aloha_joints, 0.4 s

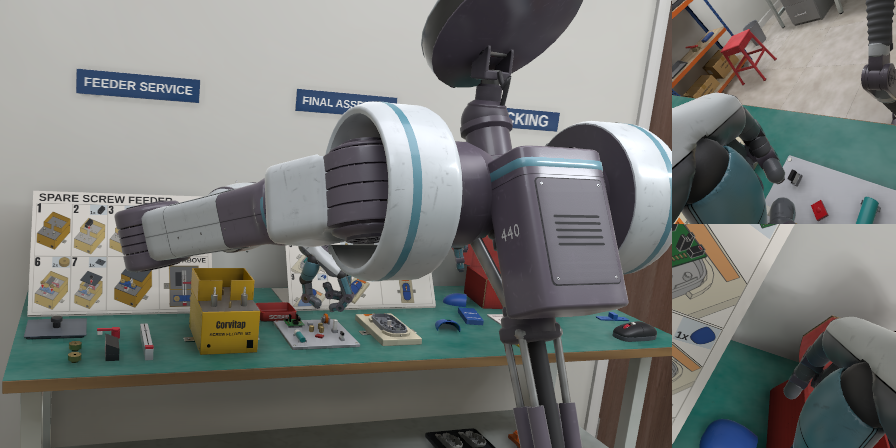R joints 120 54 -105 83 53 -70 67, 867 -479 122, -10 -18 -98, 86 -50 0, 40, tips 21 16 153, 21 100 155, 9 54 93. L joints 95 31 -75 90 108 -84 -78, 654 10 71, 0 -1 -100, 68 74 -1, 7, tips 24 -38 133, 26 -78 136, 9 -54 93. Torso joints 436. Base. Camera -741 604 563, 90 -39 -19, -38 -92 9
[1.663, 0.542, -1.317, 1.564, 1.879, -1.465, -1.361, 0.06, 0.024, -0.038, 0.133, 0.026, -0.078, 0.136, 0.009, -0.054, 0.093, 2.087, 0.935, -1.831, 1.447, 0.930, -1.223, 1.167, 0.34, 0.021, 0.016, 0.153, 0.021, 0.100, 0.155, 0.009, 0.054, 0.093, 0.436, 0.000, 0.000, 0.000]

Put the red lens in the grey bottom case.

[1.634, 0.536, -1.339, 1.540, 1.857, -1.436, -1.395, 0.06, 0.024, -0.038, 0.133, 0.026, -0.078, 0.136, 0.009, -0.054, 0.093, 2.088, 0.936, -1.831, 1.448, 0.930, -1.223, 1.167, 0.34, 0.021, 0.017, 0.153, 0.021, 0.099, 0.154, 0.009, 0.054, 0.092, 0.436, 0.000, 0.000, 0.000]
